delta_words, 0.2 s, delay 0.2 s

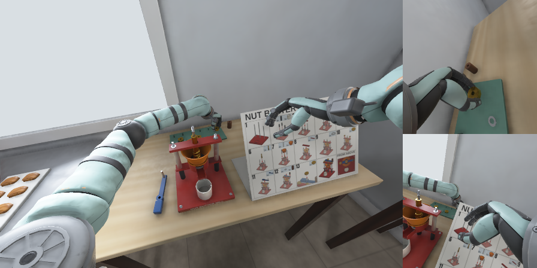R 164 215 270, -49 86 13, -4 -18 98, 26, tips 13 20 105, 20 59 105, 6 59 105. L 42 432 577, 0 100 0, -62 0 -78, 21, tips 12 -21 104, 18 -55 106, 4 -54 105. Base. Head 28 29. Camera 1324, -6 63 78, 100 9 0

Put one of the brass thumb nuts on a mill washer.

R right 0 close 1t500500500m500499500 L left 1 up 15 near 11 ccw 1 close 15t502479493i499515495m500506498 B500500500 E500500
